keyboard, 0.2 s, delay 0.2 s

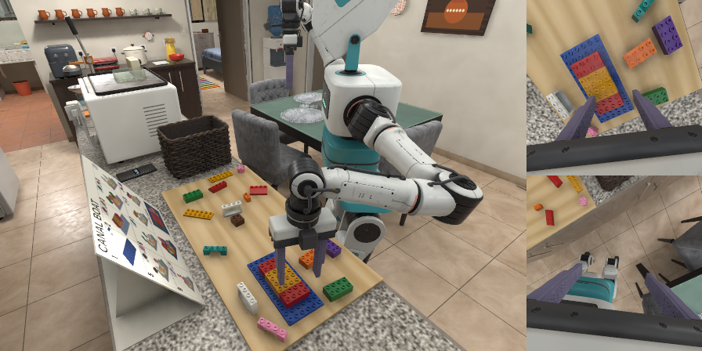R 95 268 1144, 0 100 0, 8 0 100, 128. L 67 534 435, -1 100 0, 97 1 23, 74. Base. Camera 601, -2 52 85, 100 3 0

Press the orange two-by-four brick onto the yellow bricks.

L> d10 f1 w20 e14
